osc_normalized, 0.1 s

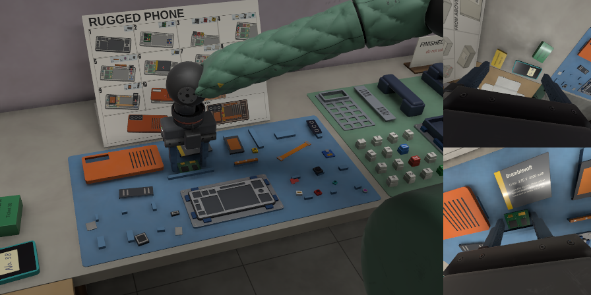R 785 -82 776, 0 0 -100, -19 -98 0, 56. L 783 424 997, 0 0 -100, 0 -100 0, 110. Camera 34 266 1506, 67 -38 -64, -47 -88 4

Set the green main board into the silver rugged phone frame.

[0.001, 0.001, -0.004, 0.000, 0.000, 0.000, 0.18, 0.000, 0.000, 0.000, 0.000, 0.000, 0.000, -1.00]
